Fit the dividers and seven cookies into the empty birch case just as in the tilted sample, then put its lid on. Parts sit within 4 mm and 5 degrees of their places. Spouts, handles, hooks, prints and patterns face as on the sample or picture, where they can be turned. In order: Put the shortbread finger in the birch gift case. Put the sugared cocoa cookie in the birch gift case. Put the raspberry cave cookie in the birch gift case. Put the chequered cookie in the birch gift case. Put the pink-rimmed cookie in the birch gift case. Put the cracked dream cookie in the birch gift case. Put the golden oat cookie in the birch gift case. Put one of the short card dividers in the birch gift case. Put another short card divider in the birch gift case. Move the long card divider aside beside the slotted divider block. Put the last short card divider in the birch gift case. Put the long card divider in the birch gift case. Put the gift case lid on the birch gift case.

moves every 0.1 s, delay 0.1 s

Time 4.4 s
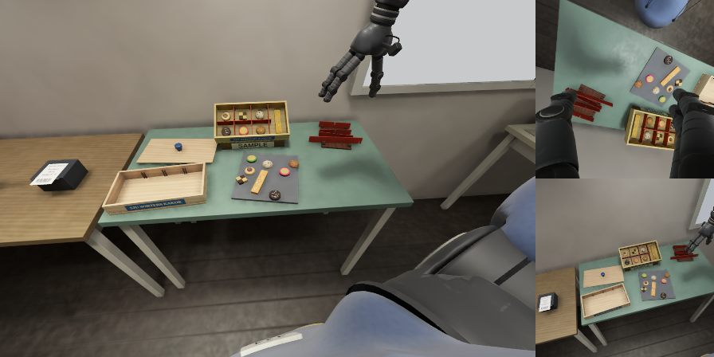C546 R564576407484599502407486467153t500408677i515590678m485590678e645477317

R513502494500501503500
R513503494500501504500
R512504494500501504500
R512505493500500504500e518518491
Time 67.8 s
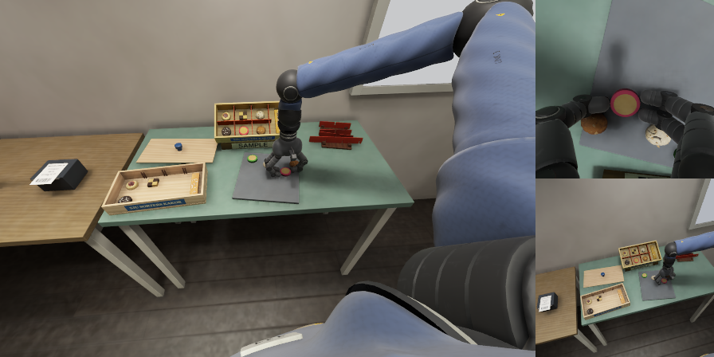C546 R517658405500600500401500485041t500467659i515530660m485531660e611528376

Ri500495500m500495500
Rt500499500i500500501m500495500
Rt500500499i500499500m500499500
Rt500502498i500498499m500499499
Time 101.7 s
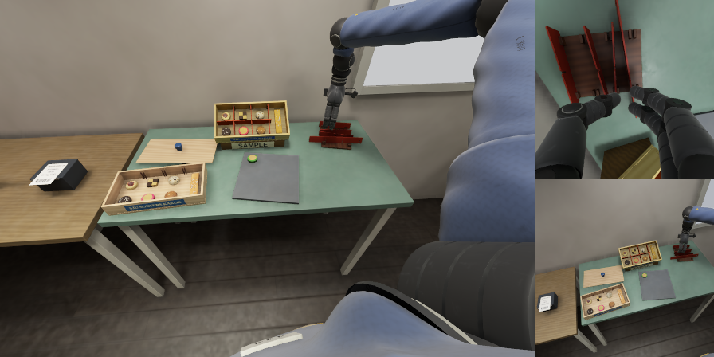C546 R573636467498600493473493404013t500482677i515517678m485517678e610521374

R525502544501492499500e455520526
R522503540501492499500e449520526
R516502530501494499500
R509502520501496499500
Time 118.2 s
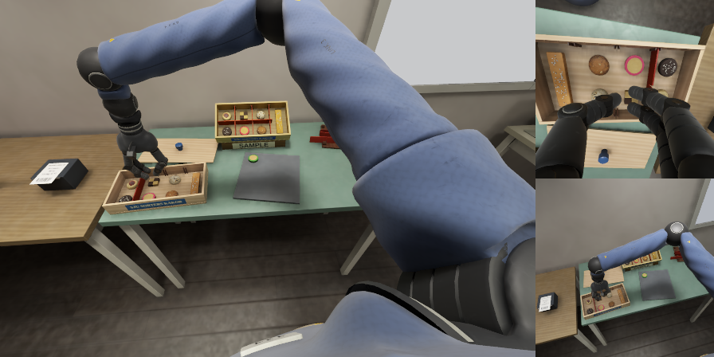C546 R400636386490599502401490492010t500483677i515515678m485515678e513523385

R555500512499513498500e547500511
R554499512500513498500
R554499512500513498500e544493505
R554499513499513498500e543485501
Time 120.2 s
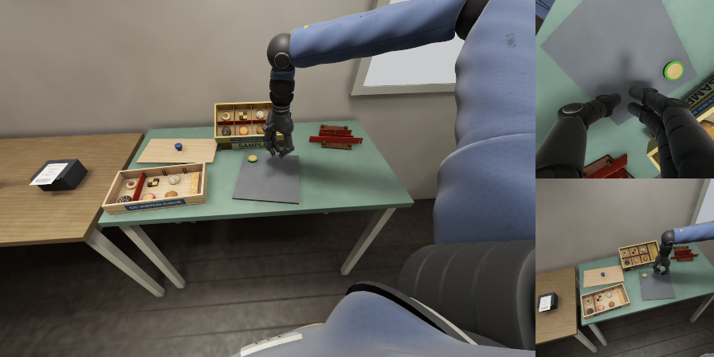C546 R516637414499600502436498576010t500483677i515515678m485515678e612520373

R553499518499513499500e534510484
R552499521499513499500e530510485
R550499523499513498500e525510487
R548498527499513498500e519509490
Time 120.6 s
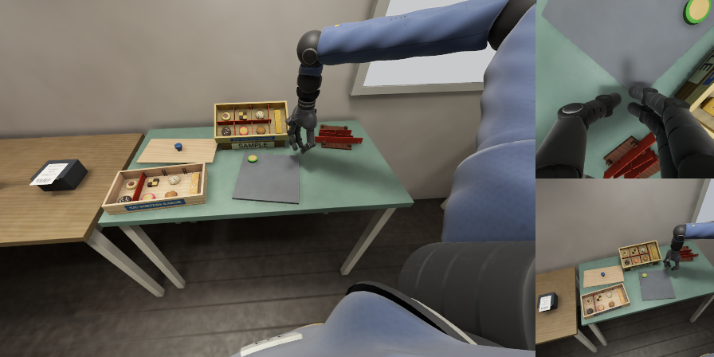C546 R537637423500600499451500587010t500483677i515515678m485515678e625524366

R547498531500513499500e515508492
R544499535500513499500e508506496
R541499537500513499500e502506500
R537498540500513499500e495505505
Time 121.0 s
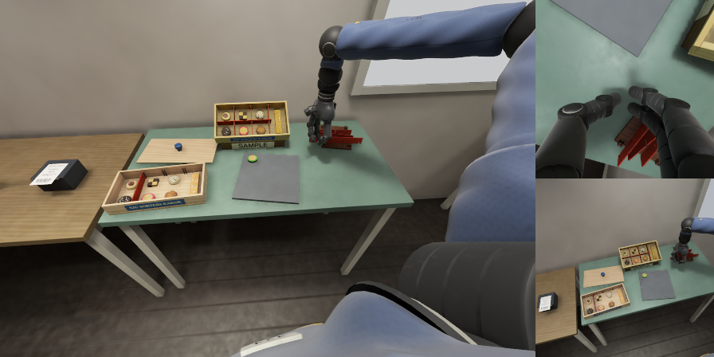C546 R556637438500600498469502595010t500483677i515515678m485515678e630526364

R536498543500513499500e489503509
R535499544500513499500
R534499544500512499500
R533499542500512499500
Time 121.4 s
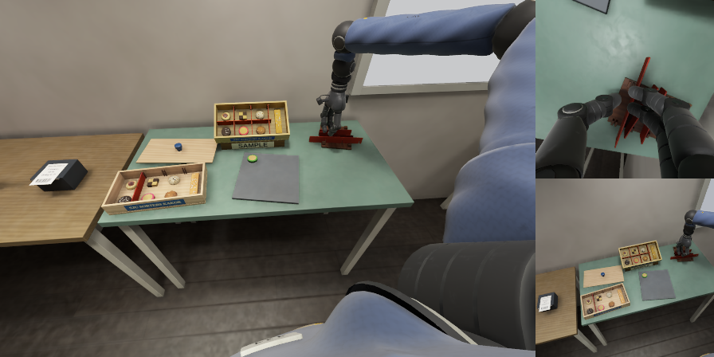C546 R572638456500600496487504599010t500483677i515515678m485515678e625528367

R531501541500512499500e473505518
R525502533500510499500
R517501524501507499500
R509500513501504499500
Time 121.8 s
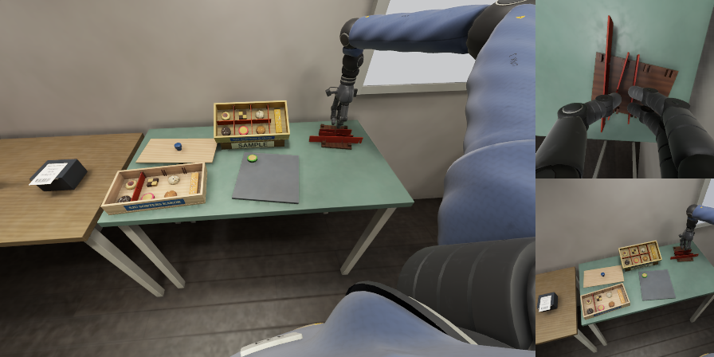C546 R584639470499600494502506600010t500483677i515515678m485515678e617529372

R503499505
hold
hold
hold
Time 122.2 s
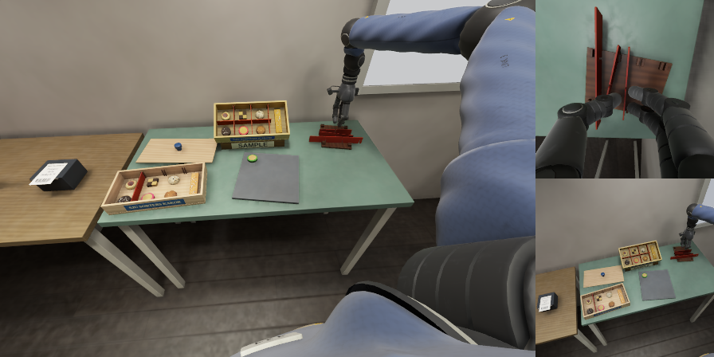C546 R585639472500600495503505600010t500483677i515515678m485515678e616529373

hold
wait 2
R499497498
hold
hold
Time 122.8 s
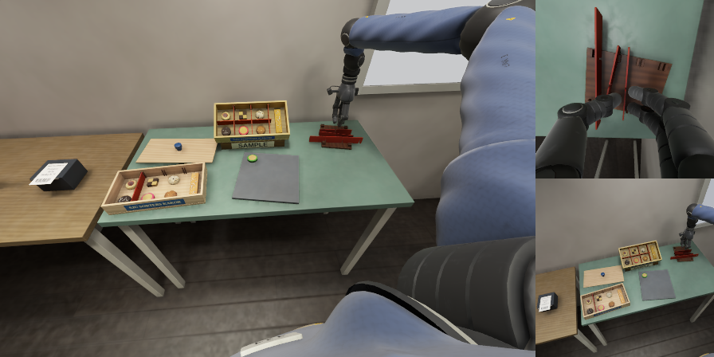C546 R584639472500600495503505600010t500483677i515515678m485515678e616529373

hold
R499507499
R499515499
R500519498
R500517498
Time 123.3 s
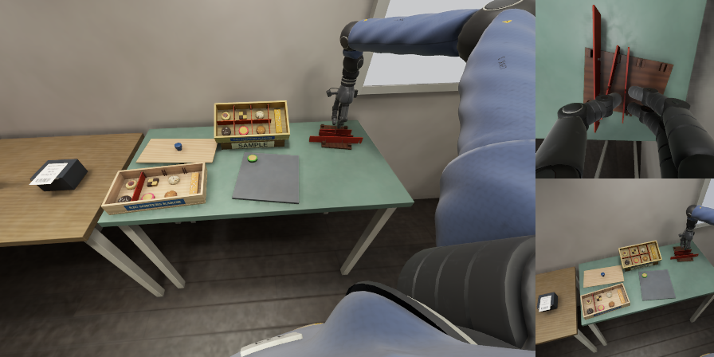C546 R584643472500600495503505600010t500483677i515515678m485515678e615532374

R500513498
R499510498
hold
R499500499
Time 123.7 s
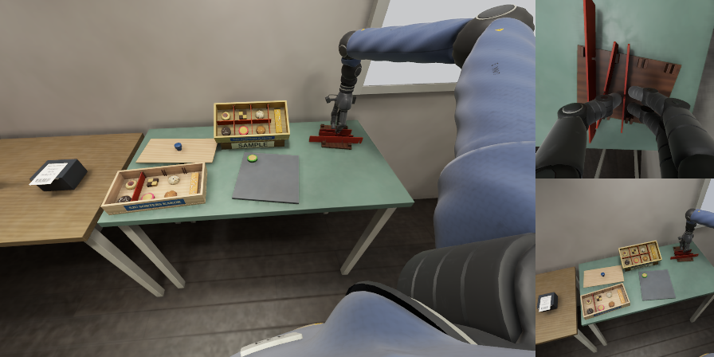C546 R584649472500600495503505600010t500483677i515515678m485515678e616535374

hold
hold
Rt500504500i500497500m500496500
Rt500505500i500496500m500495500
Rm500495500
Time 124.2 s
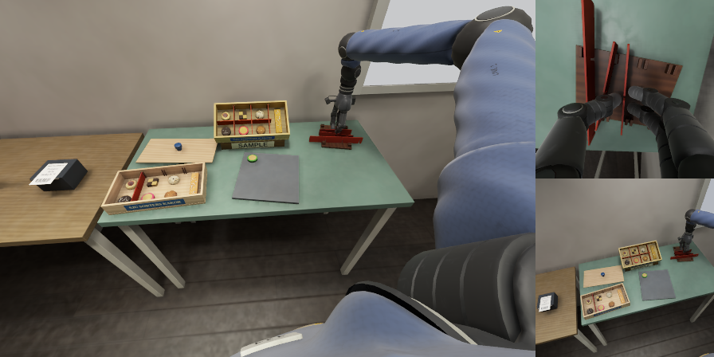C546 R584649472500600495503505600007t500485677i515514678m485514678e616535374

Rt500505500i500496500m500495500
Rt500505500i500496500m500495500
Rt500499500i500496500m500499500
Rt500505498i500497499m500496498
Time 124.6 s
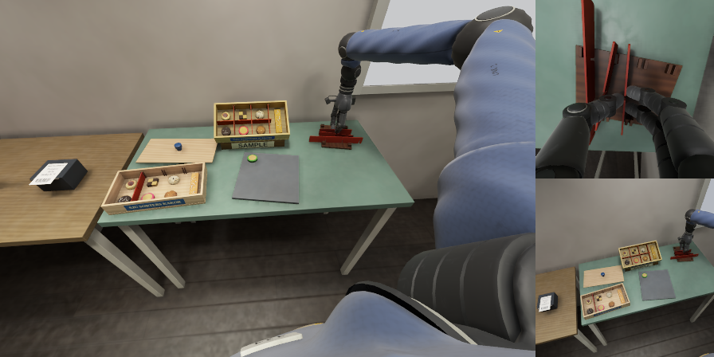C546 R584649472500600495503505600000t500488677i515511678m485510679e616535374

Rt500510495i500493497m500492496
Rt500516492i500491495m500489494
R500497498m500489495
R500492498t500515493i500490495m500488495e495497502
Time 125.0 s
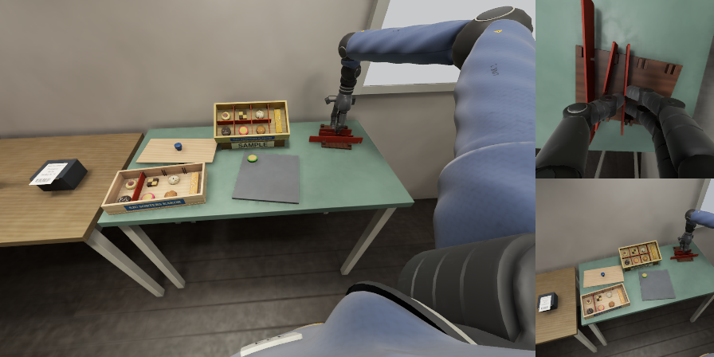C546 R584649472500600495503505600000t500489676i515510678m485509678e616535374

R499485498t500514494i500490496
R498474498
R497467496
R487466486
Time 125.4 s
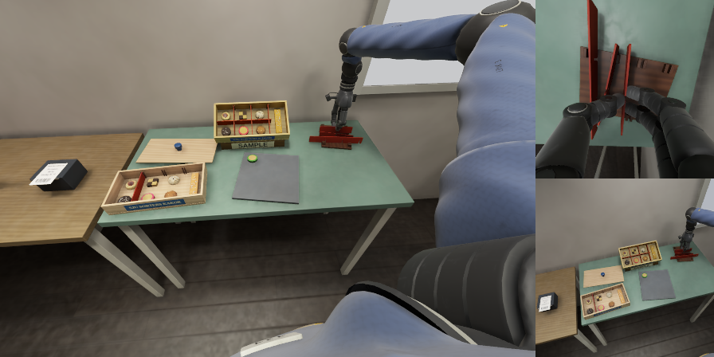C546 R584642471500600495503505600000t500490676i515510677m485509678e616530373

R476472473e509488492
R466483464500495500500e511490491
R462493460500489500500
R460499458500486500500
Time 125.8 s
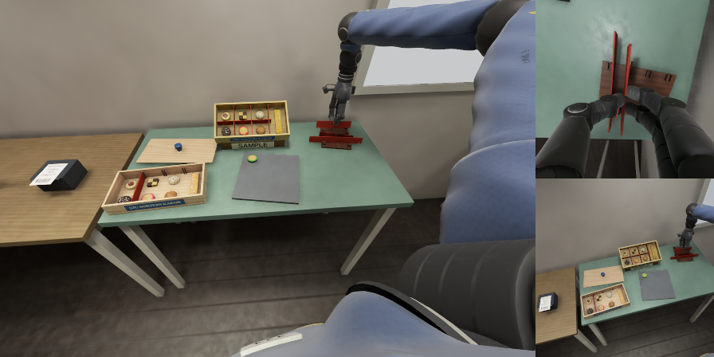C546 R573633461500600496498504600000t500490676i515510677m485509678e622526368

R460499458500486501500
R459500459500486501500e504499497
R457499461500486501500e499498500
R454498464500486501500e493497504
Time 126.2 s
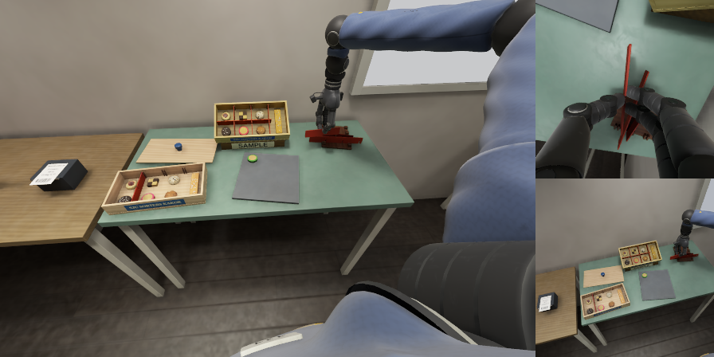C546 R557634444501600498478503598000t500490676i515510677m485509678e625524366

R453499467500486501500e488497507
R451500469500486501500e484496509
R450500471500486501500e480496511
R449498474500486502500e478496512
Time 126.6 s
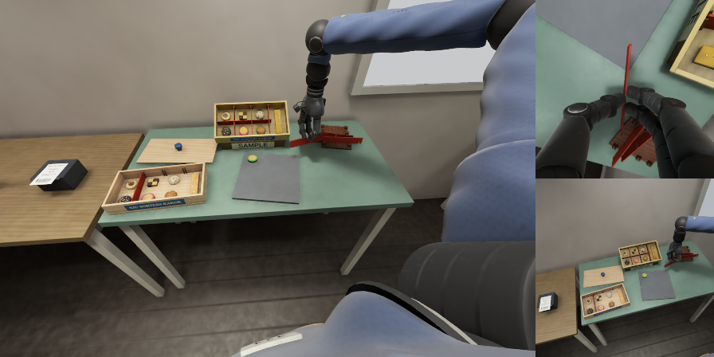C546 R537634431501600499459501591000t500490676i515510677m485509678e619522370

R448498477500486502500e473496514
R447499478500486502500e469495515
R447499480500486501500e467495515
R446499481500486501500e464496515
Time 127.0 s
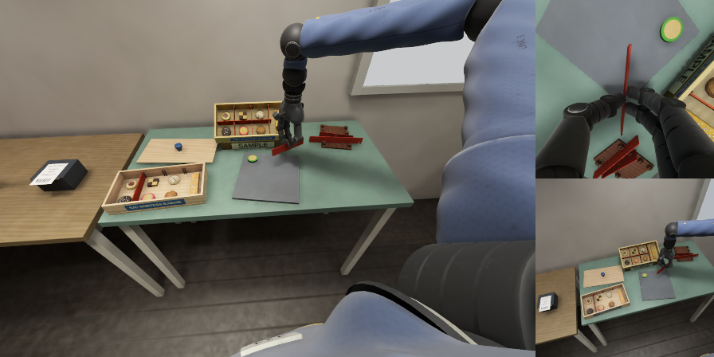C546 R515634422500600499441500581000t500490676i515510677m485509678e606519376

R447499482500486501500e464496514
R446498482500486502500e463497513
R446498482500486502500e461498513
R447499481500486502500e459499512
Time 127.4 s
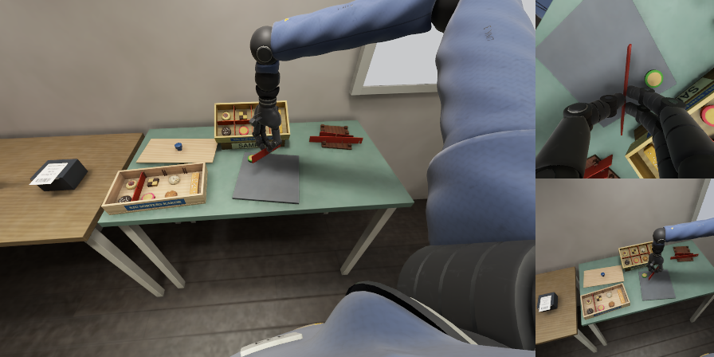C546 R493634415499600500426499567000t500490676i515510677m485509678e590516381

R447499481500486502500e457499511
R446498481500486502500e457498509
R447498482500487501500e456499508
R447499482500486501500e455500507
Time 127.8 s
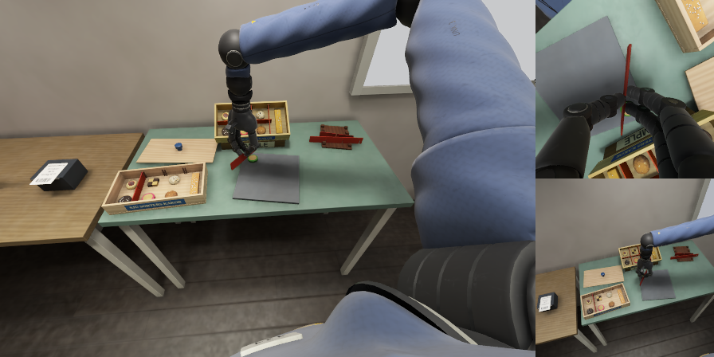C546 R471634408497600499414498551000t500490676i515510677m485509678e571514385

R446499481500486502500e455499505
R446498481500486502500
R447498482500487502500
R446499482500486502500e453502501
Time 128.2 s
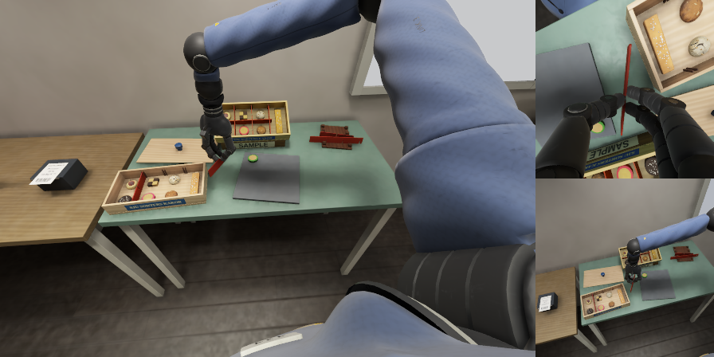C546 R449634401496600498406497533000t500490676i515510677m485509678e551513387

R446499482500486502500e452499498
R447498481500486501500
R447499481500486501500
R446499481500486502500
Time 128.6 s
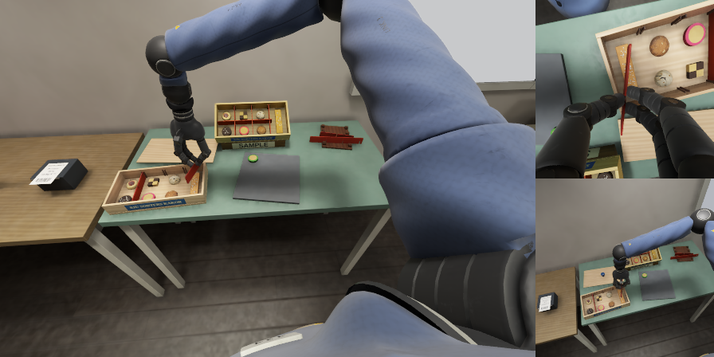C546 R426634394495600497401496513000t500490676i515510677m485509678e530513385

R447499482500487502500e453503492
R450500483500487502500e453502490
R455502484500488501500i500489496m500489496e457503489
R466505488500491501500
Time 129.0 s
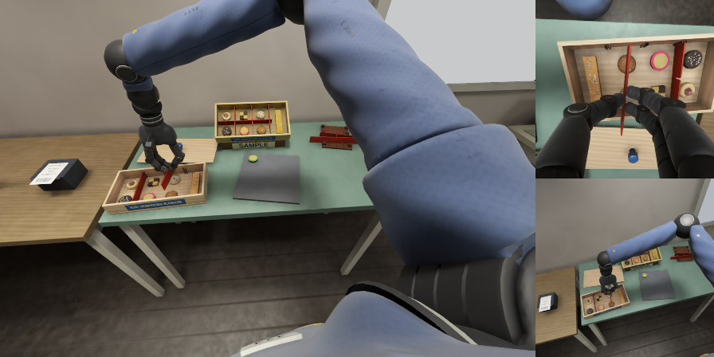C546 R405635387494600495400494493000t500490676i515510678m485509678e511513381

R478505492500494501500
R490502496
R497500497
R500498499501500501500
